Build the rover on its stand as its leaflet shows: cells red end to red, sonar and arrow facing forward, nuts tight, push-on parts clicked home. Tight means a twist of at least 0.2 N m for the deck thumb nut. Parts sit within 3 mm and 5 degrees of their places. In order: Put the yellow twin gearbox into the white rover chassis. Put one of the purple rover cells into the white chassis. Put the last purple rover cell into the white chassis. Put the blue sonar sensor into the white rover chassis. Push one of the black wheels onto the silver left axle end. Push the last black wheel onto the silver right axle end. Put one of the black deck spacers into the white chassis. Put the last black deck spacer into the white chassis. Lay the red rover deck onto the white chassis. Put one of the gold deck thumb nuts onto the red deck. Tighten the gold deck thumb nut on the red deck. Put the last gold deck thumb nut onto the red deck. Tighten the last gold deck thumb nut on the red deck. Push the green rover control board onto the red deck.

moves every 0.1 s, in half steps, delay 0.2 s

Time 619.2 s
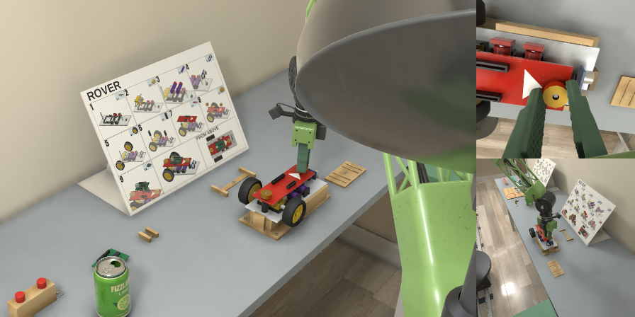C532 R546729599500600500532500595024e563589514

R501500498500580500500
R501500498498580499500
R500500500498570499500
R500500500500540500500
hold
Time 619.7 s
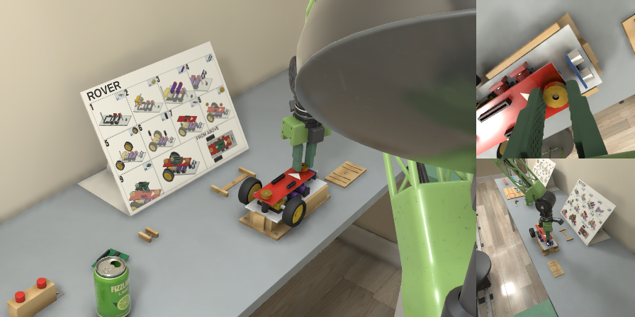C532 R547729599500600499588500548024e563589514

hold
R500500500500466500510
R500500500500432500508
R500500500500422500500
R500500500500420500500
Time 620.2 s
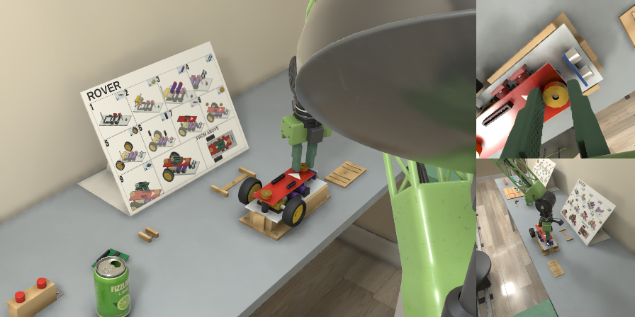C532 R547729599500600500585500553031e563589514

R500500500499420502500
R500500500499420502500
R500500500500420500500
R500500500500422500500
R500500500500422500500
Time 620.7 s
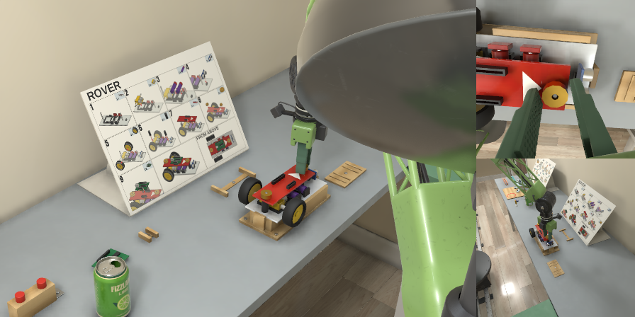C532 R547729599500600499525501597032e563589514

R500500500500420500500
R500500500500420500500
R500500500499420502500
R500500500499420502500
R500500500500422500500
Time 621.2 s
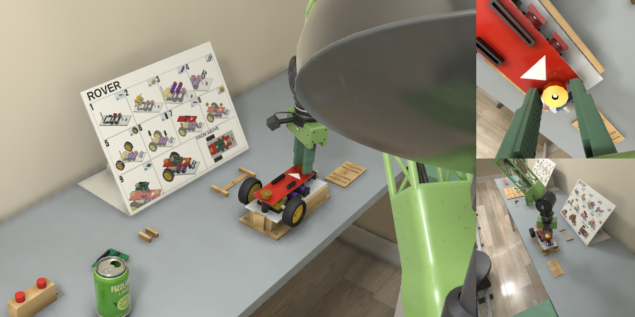C532 R547729599500600499452501588032e563589514

R500500500500422500500
R500500500500420500500
R500500500500420500500
R500500500500420500500
R500500500499420502500
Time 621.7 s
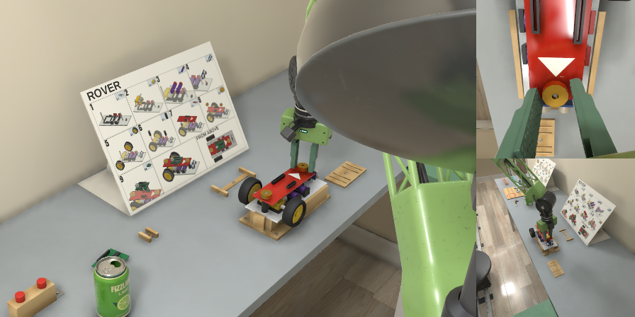C532 R547729599500600499405500531032e563589514

R500500500499422502500
R500500500500422500500
R500500500502420501500
R500500500500420500500
R503500499500420500500
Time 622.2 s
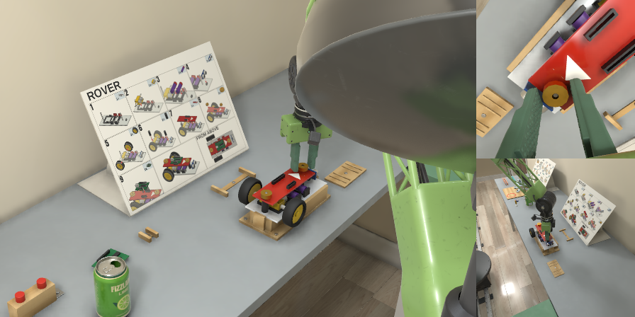C532 R546729599500600499410500457032e563590514

R500500500500420500500
R500498500500422500500
R498500499500422500500
R500502500500420500500
R500500500500420500500
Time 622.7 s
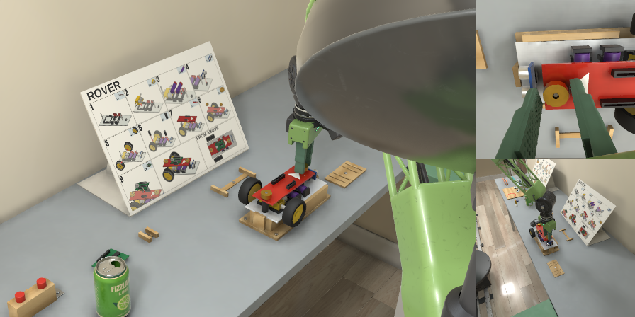C532 R546729599500600500463500407032e563589514

R500500500499420502500
R500500500499420502500
R502500501500422500500
R500500500500422500500
R500500500500420500500
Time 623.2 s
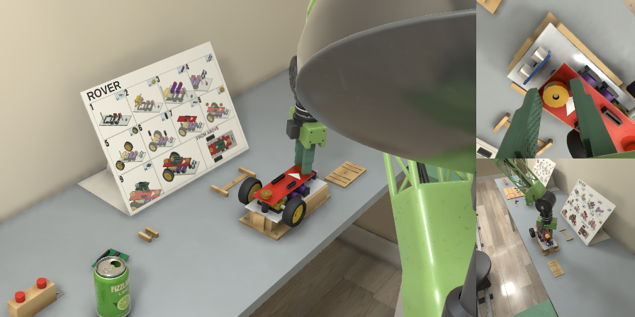C532 R547729599500600499538499407032e563589514

R500500500500420500500
R500500500500420500500
R500500500502420501500
R500500500499420502500
R500498500499426502500
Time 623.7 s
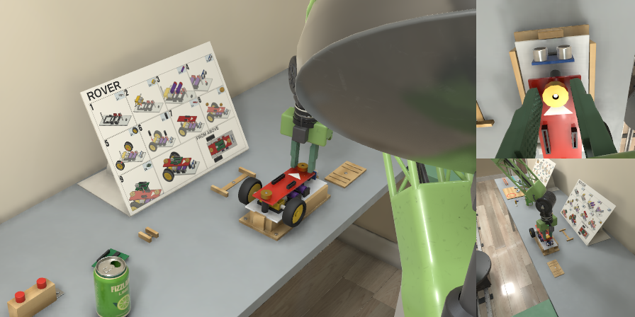C532 R547729599500600500591499458032e563589514

R500500500500456500500
R500500500500484500500
R500500500500498500500
hold
hold
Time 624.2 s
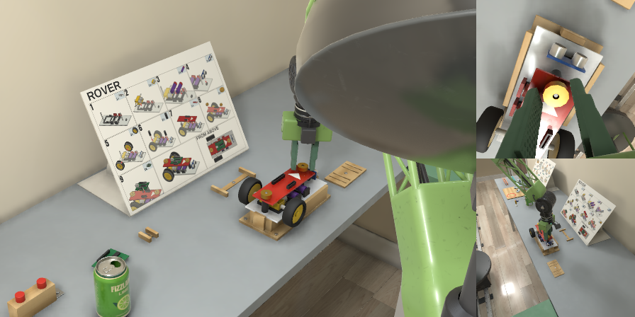C532 R547729599500600499600500501032e563589514

R500500500500534500468
R500500500500568500500
R500500500500578500500
R500502500500578500500
R500500500500580500500
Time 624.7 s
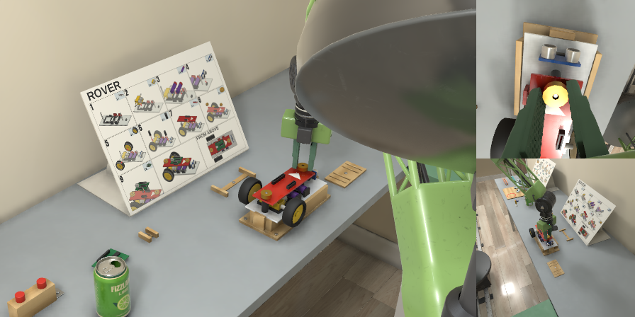C532 R547729599500600500595500468025e563589514

R500500500501580498500
R500500500501580498500
R500500500500580500500
R500500500500580500500
R500500500498580499500
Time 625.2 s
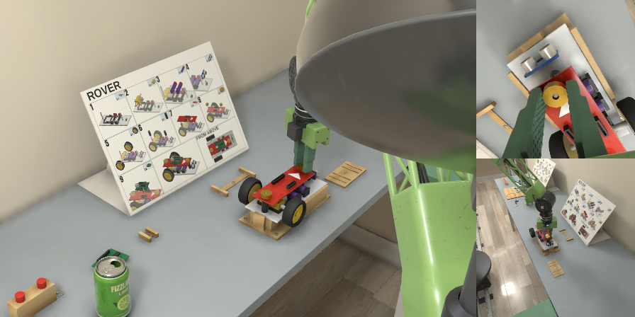C532 R547729599500600500547500412024e563589514

R500500500500580500500
R500500500500580500500
R500500500500580500500
R500500500500580500500
R500500500500578500500
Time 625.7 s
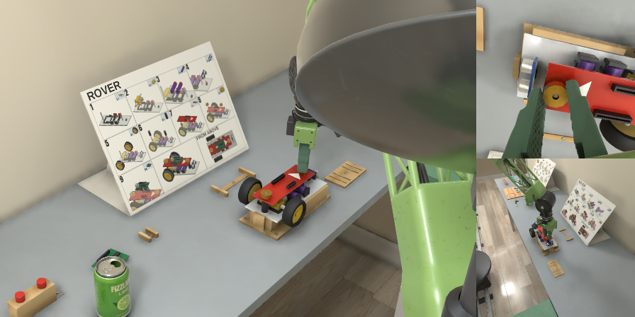C532 R547729599500600500474500404024e563589514

R500500500500578500500
R500500500500580500500
R500500500500580500500
R500500500500580500500
R500502500500580500500
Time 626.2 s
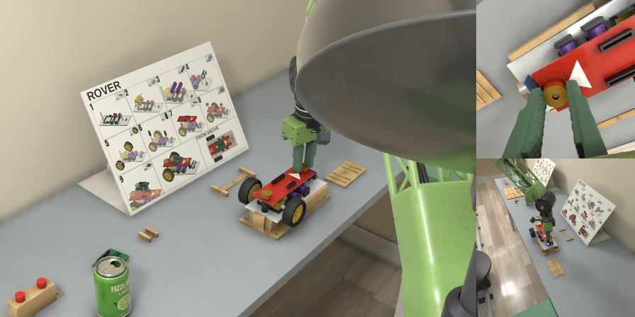C532 R547729599500600500415500448024e563589514

R500502500498580499500
R500502500498580499500
R500502500500580500500
R500502500501580498500
R500502500501578498500
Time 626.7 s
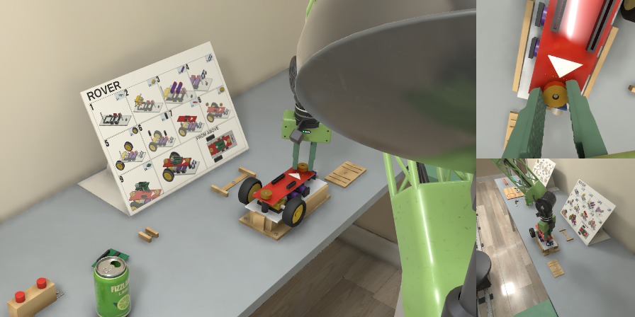C532 R547729599500600499402500521024e563589514

R500502500500578500500
R500502500500580500500
R500502500500580500500
R500502500500580500500
R500502500498580499500
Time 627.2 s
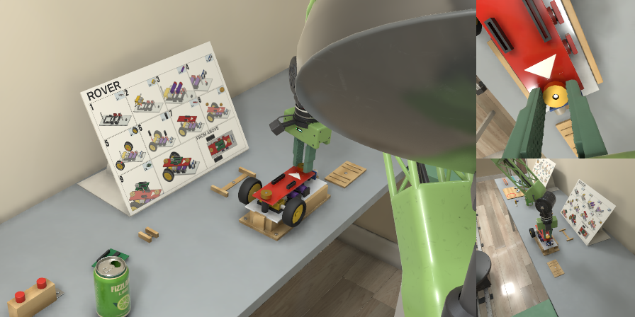C532 R547729599500600500443500582024e563589514

R500502500498580499500
R500502500500580500500
R500502500500580500500
R500502500500580500500
R500502500500580500500
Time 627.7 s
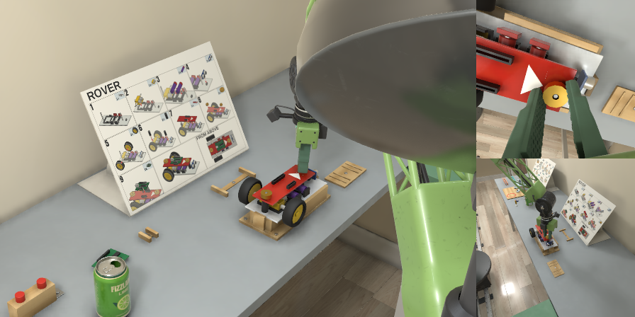C532 R546729599499600500515500599024e563589514

R500502500498578499500
R500502500498578499500
R500502500500580500500
R500502500500574500500
R500502500500546500500
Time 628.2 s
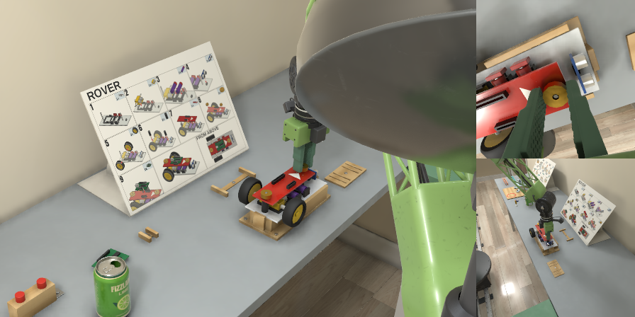C532 R547729599500600499579501562024e563589514

hold
R500502500500502500500
hold
R500502500500494500510
R500502500500466500508
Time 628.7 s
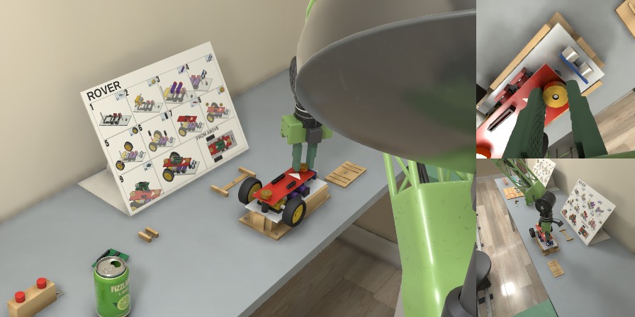C532 R547729599499600500593501537024e563589514

R500500500500436500500
R500498500500422500500
R500500500500420500500
R500500500500420500500
R500500500500420500500
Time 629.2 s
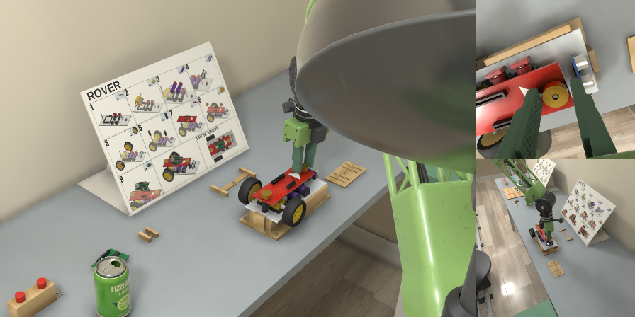C532 R547729599500600499566501575032e563590514

R500500500500420500500
R500500500500420500500
R500500500500422500500
R500500500499422502500
R500500500499420502500
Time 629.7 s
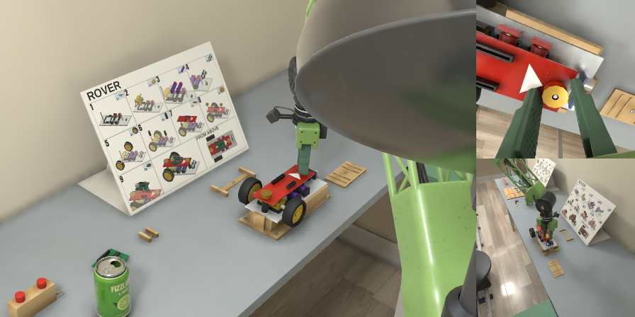C532 R547729599500600500496501600032e563590514

R500500500500420500500
R500500500500420500500
R500500500500420500500
R500500500500422500500
R500500500500422500500
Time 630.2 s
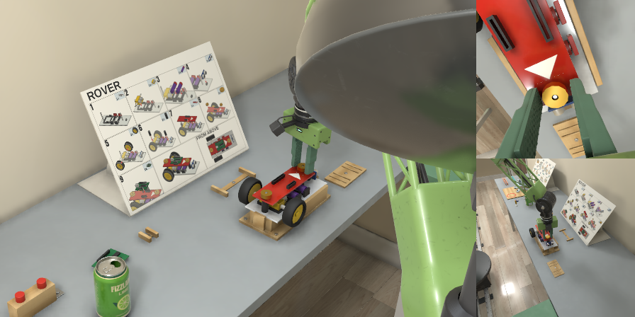C532 R547730599500600499428501570032e563590514

R500500500499420502500
R501500498499420502500
R500500500500420500500
R500500500500420500500
R500500500500422500500
